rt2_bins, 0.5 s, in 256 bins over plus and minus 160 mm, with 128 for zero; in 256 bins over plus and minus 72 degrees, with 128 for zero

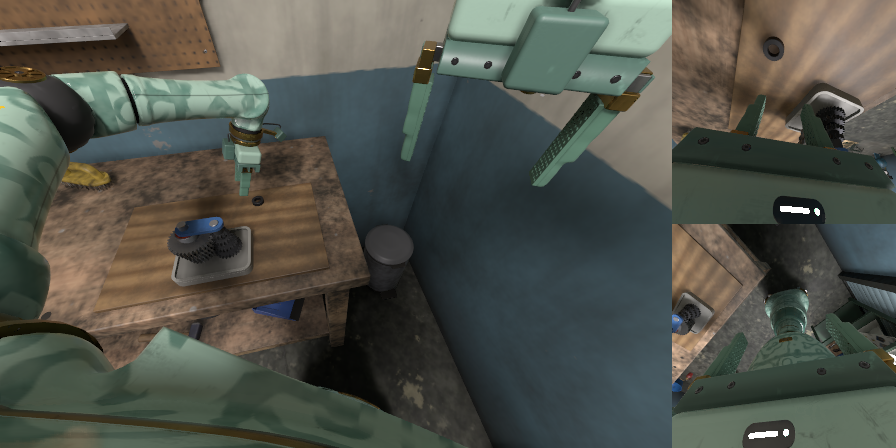R 346 -38 399, 0 0 -100, 0 -100 0, 110. L 486 398 119, -25 25 -94, -73 -68 1, 50. Base. Camera 120 24 543, 59 20 -78, 32 -95 0

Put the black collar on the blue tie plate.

0 128 128 128 128 128 128 0 152 128 80 127 128 134 139 128 128 128
